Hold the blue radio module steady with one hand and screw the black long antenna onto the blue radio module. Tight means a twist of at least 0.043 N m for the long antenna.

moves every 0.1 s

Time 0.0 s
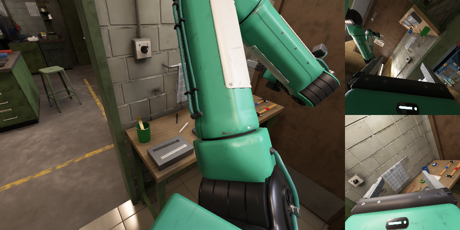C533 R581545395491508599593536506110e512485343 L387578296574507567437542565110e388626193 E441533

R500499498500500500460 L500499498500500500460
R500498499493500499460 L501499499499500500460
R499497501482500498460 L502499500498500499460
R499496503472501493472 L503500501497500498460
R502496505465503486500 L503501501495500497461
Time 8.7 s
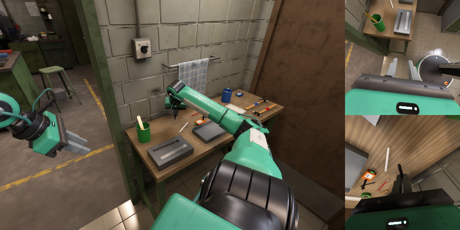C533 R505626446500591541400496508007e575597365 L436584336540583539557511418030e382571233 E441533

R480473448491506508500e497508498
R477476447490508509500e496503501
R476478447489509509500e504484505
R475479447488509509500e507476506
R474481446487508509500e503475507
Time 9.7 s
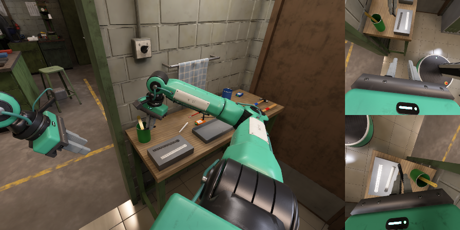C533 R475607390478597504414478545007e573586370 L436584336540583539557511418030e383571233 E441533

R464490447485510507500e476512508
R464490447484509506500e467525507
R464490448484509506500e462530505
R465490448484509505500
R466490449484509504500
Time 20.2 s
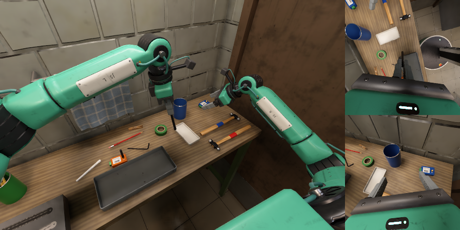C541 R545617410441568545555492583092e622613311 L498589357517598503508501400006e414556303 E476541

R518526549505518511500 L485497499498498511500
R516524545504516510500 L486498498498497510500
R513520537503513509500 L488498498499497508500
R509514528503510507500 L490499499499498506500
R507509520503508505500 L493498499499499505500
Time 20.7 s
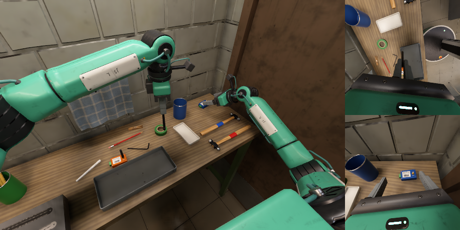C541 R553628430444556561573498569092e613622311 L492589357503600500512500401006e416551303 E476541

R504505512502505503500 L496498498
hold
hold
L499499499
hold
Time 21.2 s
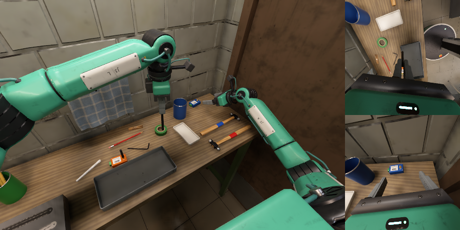C541 R554629433445553564576499565092e611624311 L491589357500600500513500401006e416550303 E476541

hold
hold
hold
R491501501500501501494
R481504504
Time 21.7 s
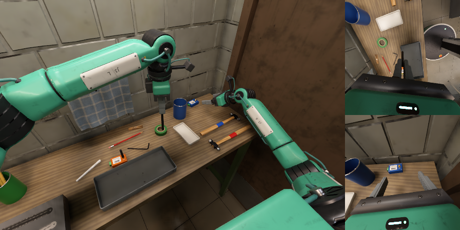C541 R551630434445553565576500565086e610624312 L491589357500600500513500401006e416550303 E476541

R472508506500502500500e477509510
R468510508e473510511
R468513510500502500500e472509512
R472516512e473508512
R479517512
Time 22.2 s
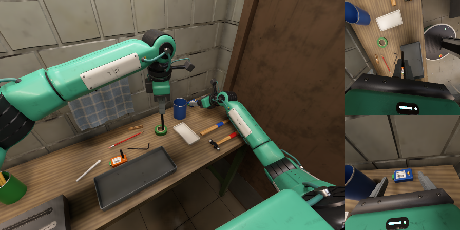C541 R535638440447553566578500563086e597629317 L491589357500600500513500401006e416550303 E476541

R486515511
R491511508
R494507505
R497503502
hold
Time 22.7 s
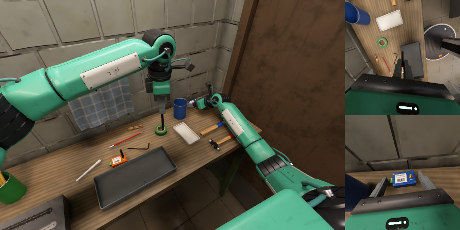C541 R532644444447553566578500563086e591629320 L491589357500600500513500401006e417550303 E476541

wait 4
R501498499
hold
hold
hold
R499498499500501500460
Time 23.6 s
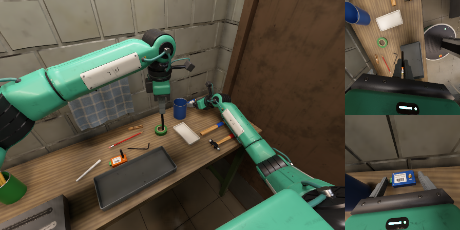C541 R532643444447553566578500562086e591629320 L491589357500600500513500401006e417550303 E476541

R499498499500501500460
R500498498501500499460
R500499498501500499490
R500499499500500500490
R499499499500500500490
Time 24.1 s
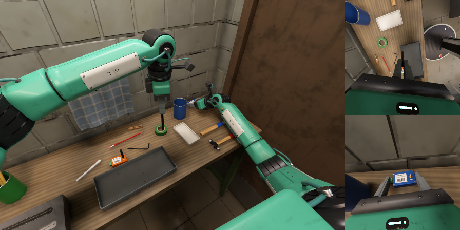C541 R532643444448553567579500562069e591630320 L491589357500600500513500401006e416550303 E476541

R499499499500500500500
hold
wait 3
R502489495
R506479490
R513473482
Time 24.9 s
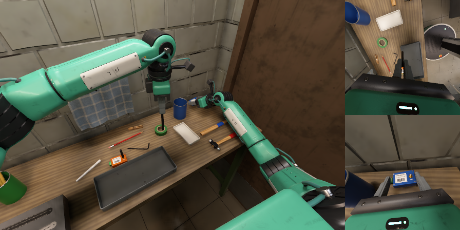C541 R534639442448553567579500562069e594629319 L491589357500600500513500401006e417550303 E476541

R519473472500499500500
R519475462499495499500e531496480
R515479452499491498500
R507485446498487497500
R501489442497483497500
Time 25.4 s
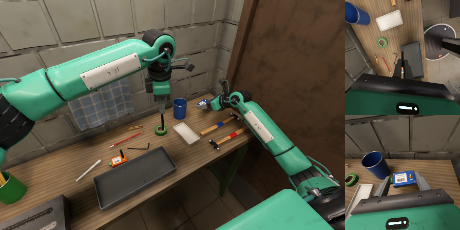C541 R541628420442556559571498571069e612626308 L491589357500600500513500401006e416550303 E476541

R494492440497480497500
R488495441497478497500e519491485
R479497443498476497500e510495491 L499500499
R471497446498475498500e504497498 L499502499
R465498450498474500500e496501506 L500504499
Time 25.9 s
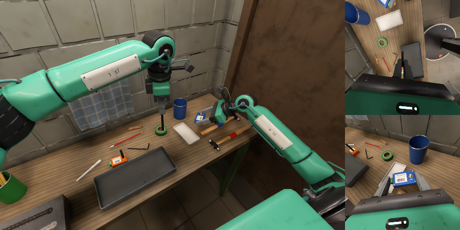C541 R531626387426562525532499595069e622621300 L491590357500600500513500401006e416550303 E476541

R460499454498473501500e488505512 L500506499
R457500457499474502500e481508515 L500507499
R455500457500474503500e476511516 L500508499
R455499458500475504500e472513517 L500508499
R457499460499476505500e469514517 L500508499
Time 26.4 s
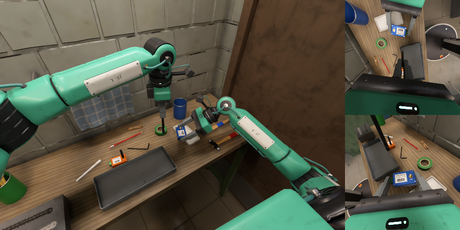C541 R510627366420560490488501599069e613626307 L491594358500600500513500401006e416553304 E476541

R462499464499478505500e470513514 L500508499
R470499470500482505500 L500507499
R478498478500487504500 L500504499
R485498485499492502500 L500502498
R492499492500496501500
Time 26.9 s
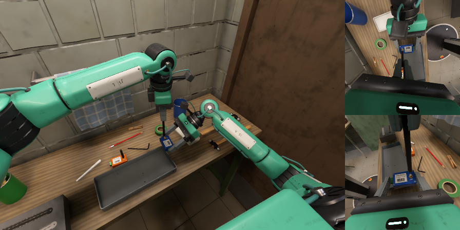C541 R495627352423554466460500591069e601631312 L492598358500600500513500401006e417555304 E476541

hold
R500499499
hold
L500499499
L500502498501500501500
L500505498
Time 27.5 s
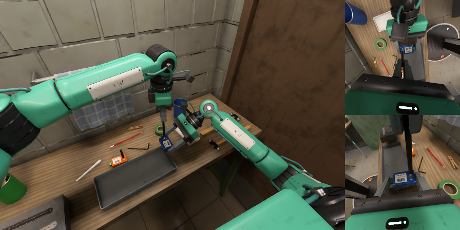C541 R494627352423553465459500591069e601631312 L492598358500600500513500401006e417555304 E476541

L500505498
L500504498
L500503498
L500502498
L500501499
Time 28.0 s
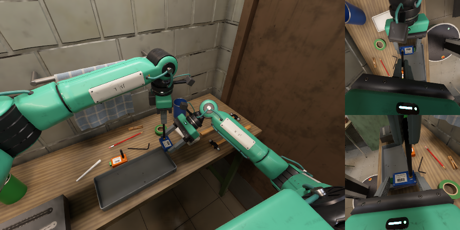C541 R494627352423553465459500591069e601631312 L492601357499600501513501401006e417556304 E476541

L500501499
hold
hold
hold
L499500498500525501500
L499500498500550501500
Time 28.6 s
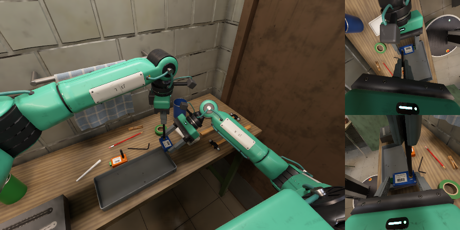C541 R494628352423553465459500591069e601631312 L492601357499600501486500401006e417556304 E476541

L500500499500558500500
L500500499499558500500
L500500499500558500500
L500500498500558500500
L500500498500558500500
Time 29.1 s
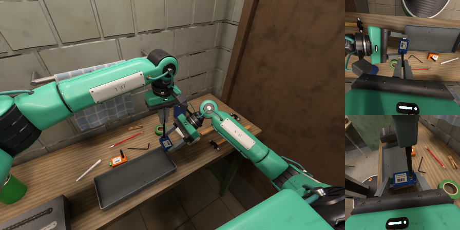C541 R494628352423553465459500591069e601631312 L492601357499600501405499469006e417556304 E476541

L500500499500558500500
L500500499499558500500e503504501
L500500499499558500500
L500500498500558500500
L500500498500559500500
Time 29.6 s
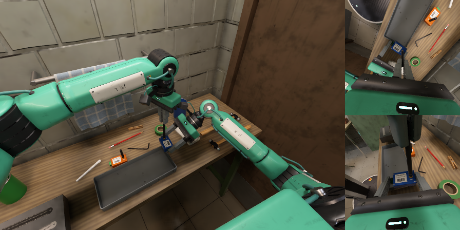C541 R494627352423553465459500591069e601631312 L492601357498600501431498572006e417556304 E476541

L500500498499559500500
L500500499499558500500
L500500499499558500500
L500500498500558500500
R499498499500500500500 L499500498500558500500
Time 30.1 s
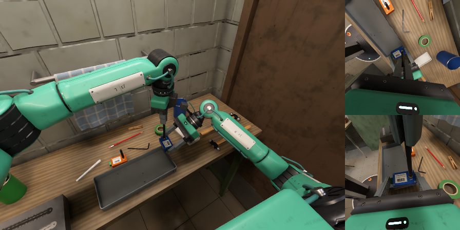C541 R494627352423553465459499591069e601631312 L492601357498600502534499594006e417555304 E476541

L499500498499558500500
L500500499499559500500
L500500499499559500500
L500500498499558500500
L500500498499558500500
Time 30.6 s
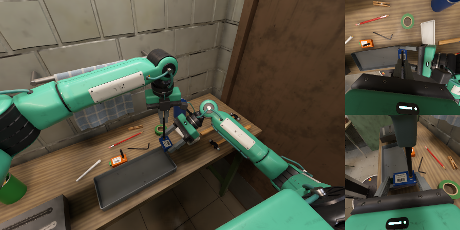C541 R494627352423553465459500591069e601631312 L492601357499600501598501521006e416555304 E476541

L500500498499558500500
L500500498499554500500
L499500498500534500500
hold
hold
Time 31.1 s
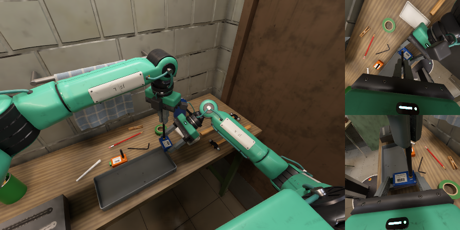C541 R494627352423553465459500591069e601631312 L492601357499600501586501449006e416555304 E476541

hold
L500500498500475500514e501506500
L500500498501450500508
L500500499501442500500
L500499499501441499500
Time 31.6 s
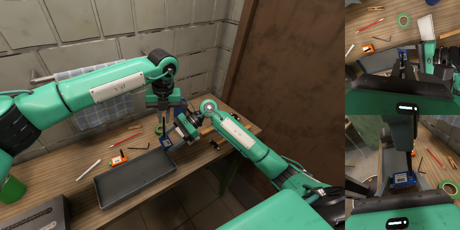C541 R494627352423553465459500591069e601631312 L492601357498600501600501506014e417556304 E476541

L500499498501441499500
L499499498501442500500
L499499499501442500500
L500499499501441499500
L500499498501442499500
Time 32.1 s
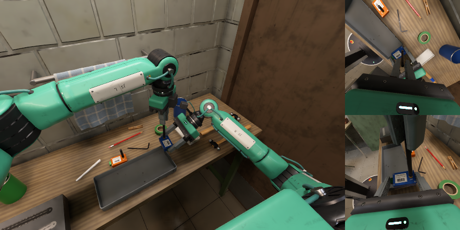C541 R494627352423553465459500591069e601631312 L492601357499600501527499596014e417555304 E476541

L499499498501442500500
L499499499501442500500e502505501
L500499499501442499500
L500500498501442499500
L499499498501442500500
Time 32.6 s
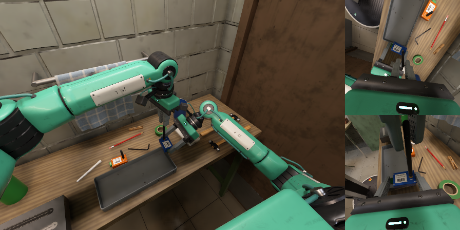C541 R494628352423553465459500591069e601631312 L492603357499600501425499566014e417558304 E476541

L499498499501441500500
L500499499501442500500
L500499498501442500500
L499499498501442500500
L499499499501442500500
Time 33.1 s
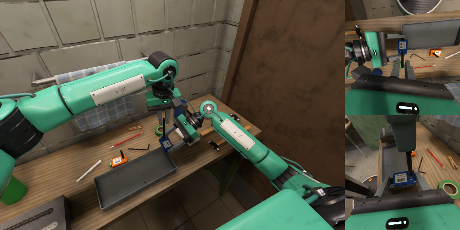C541 R494628352423553465459500591069e601631312 L492603357498600501408499462014e417558304 E476541

L499499499501442499500
L500499498501442499500
L500499498501441500500
L500499499501442500500
L499499499501446500500
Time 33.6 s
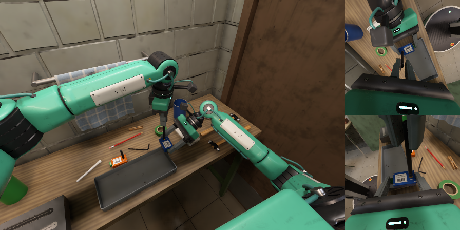C541 R494628352423553465459500591069e601631312 L492603357499600501483501401014e417558304 E476541

L499499499500466500500
hold
hold
hold
L500499498500525500486
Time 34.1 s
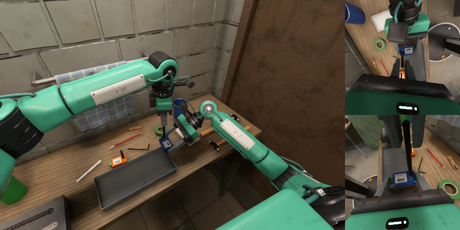C541 R494628352423553465459500591069e601631312 L492603357498600501508501400013e417558304 E476541

L499499498500550500500
L499499498499557500500
L499499499499558500500
R500499499 L500499499500558500500
L500498498500558500500
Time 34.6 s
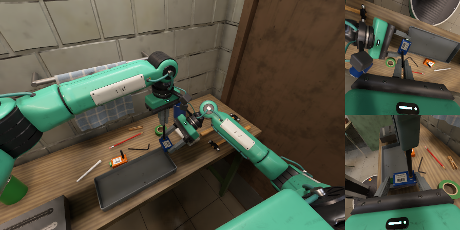C541 R494628352423553465459500591069e601631312 L492603357499600501421499439006e417557304 E476541

L500498498500559500500
L499499499499559500500
L499499499499558500500e501503500
L500499499500558500500
L500498499500558500500
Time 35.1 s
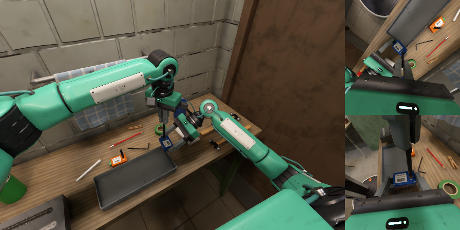C541 R494627352423553465459500591069e601631312 L492602357498600501416498554006e417556304 E476541

L500498498500558500500
L500499498499559500500
L500499499499558500500
L500499499499558499500
L500499498499559499500
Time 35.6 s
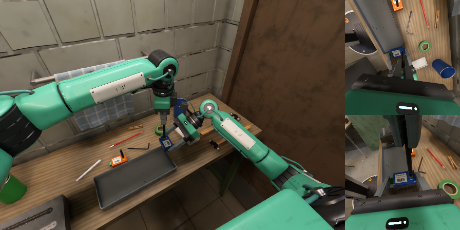C541 R494627352423553465459500591069e601631312 L492602357498600501513499599006e417556304 E476541

L500498498499558500500
L500498498499558500500
L500499498499558500500
L500499498499559500500
L499498498499558500500
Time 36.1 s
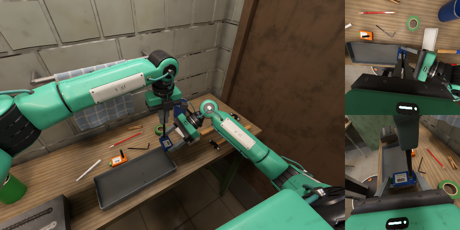C541 R494627352423553465459499591069e601631312 L492602357498600501595501531006e417555304 E476541

L500498498499558500500
L500498498499558500500e502506501
L500498498499554500500
L499499499499534500500
hold
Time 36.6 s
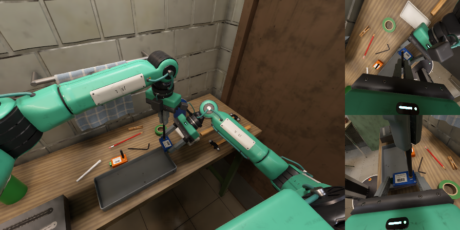C541 R494628352423553465459499591069e601631312 L492602357499600501586502450006e417557304 E476541

hold
L500498498500500500500
L500498498500496500514
L500498498500475500508
L499498498501453499500
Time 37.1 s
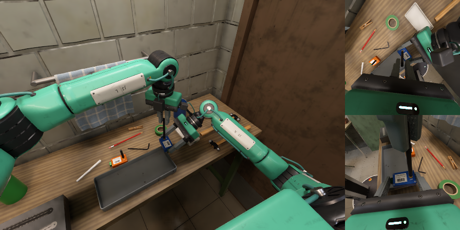C541 R494628352423553465459500591069e601631312 L492602357498600501596502473014e417557304 E476541

L499499499501444499500
L499499499501442500500
L500500498501441500500
L500499498501441499500
L499499499501442499500
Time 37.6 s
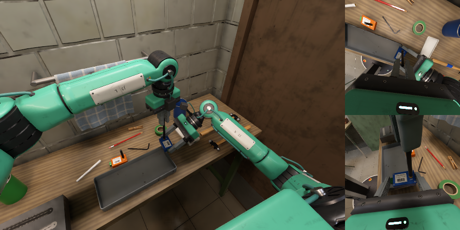C541 R494628352423553465459500591069e601631312 L492602357499600501566500575014e417557304 E476541

L499499499501442500500
L499499498501441500500
L500499498501442499500
L500499499501442499500
L499499499501442500500
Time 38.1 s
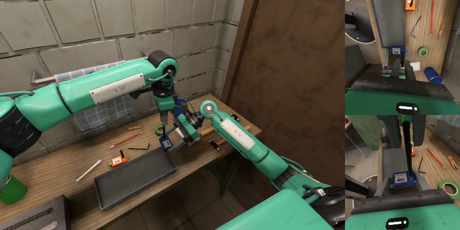C541 R494628352423553465459500591069e601631312 L492602358499600501462499593014e417556304 E476541

L499499498501442500500
L500499498501441500500
L500499499501441499500
L499499499501441499500e500504500
L499499498501442500500
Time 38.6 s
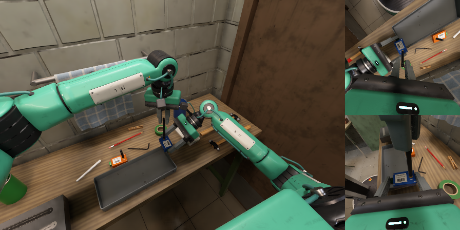C541 R494627352423553465459500591069e601631312 L492602357499600501400499505014e416556304 E476541

L500499498501442500500
L500499498501442500500
L499499498501441500500
L499499499501442500500
L500499499501442499500
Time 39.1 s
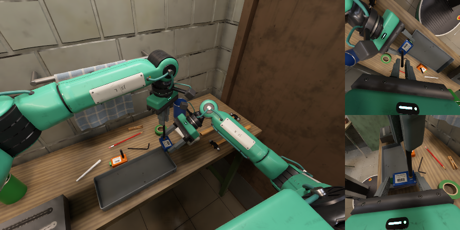C541 R494627352423553465459500591069e601631312 L492602357498600501452500412014e417556304 E476541

L500499499501442499500
L499499498500446500500e501504500
L499499498500466500500
hold
hold
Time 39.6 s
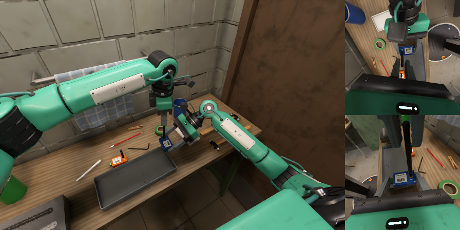C541 R494628352423553465459500591069e601631312 L492602357499600501513501401014e417557304 E476541

hold
L500499499500525500486
L500499499500550500500
L499499499499557500500
L499499498499558500500
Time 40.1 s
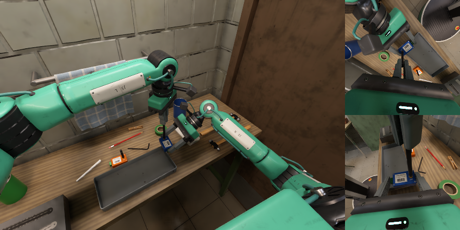C541 R494628352423553465459500591069e601631312 L492602357499600501455500410006e417556304 E476541

L499499498500559500500
L500499498500559500500
L500499499499558500500
L500499499499558500500
L500499499500559500500
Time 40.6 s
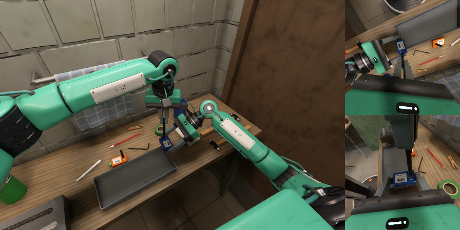C541 R494628352423553465459500591069e601631312 L492602357498600501401498513006e417556304 E476541

L499499498500558500500
L499499498500558500500
L500499499499558500500e501505500
L500499499499558500500
L500499499499559500500
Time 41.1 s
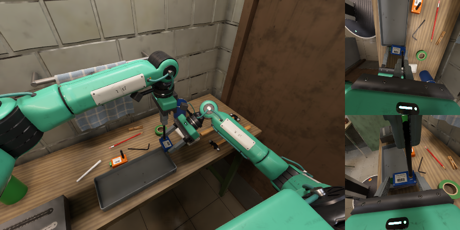C541 R494628352423553465459500591069e601631312 L492603357498600501469499595006e417557304 E476541

L500499498499559499500
L500499498499558499500
L500499498499558500500
L500499498499558500500
L500499498499558500500
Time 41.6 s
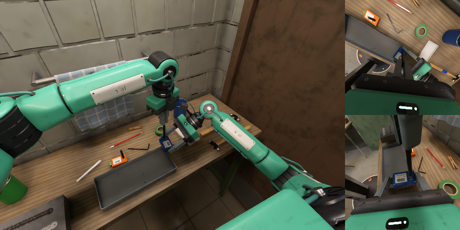C541 R494628352423553465459499591069e601631312 L492602357498600501564500577006e417556304 E476541

L500499498499558500500
L500499498499558500500
L500499498499558500500
L499499498499558500500e500506500
L499499499499554500500
